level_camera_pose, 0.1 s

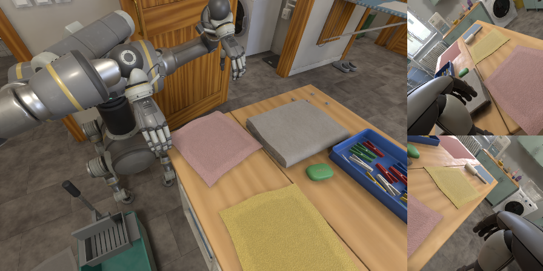R -115 399 355, -1 100 0, 53 0 -85, 62, tips 13 3 105, 18 78 106, 3 79 105, -10 76 102, -23 78 91. L 88 373 640, 0 100 1, -53 -1 85, 62, tips 13 -3 105, 18 -78 106, 3 -79 105, -10 -76 102, -23 -78 91. Camera 563, 0 74 67, 100 0 0
R471600339499600500553500415062t500500500i500500500m500500500r500500500l500500500 L522593410500600501447499585062t500500500i500500500m500500500r500500500l500500500

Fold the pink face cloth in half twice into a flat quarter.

R476607345501600500557500418057t500502500i500497500m500495500r500497500l500498501 L522602403500600500444500583057t500498500i500504500m500505500r500503500l500502501
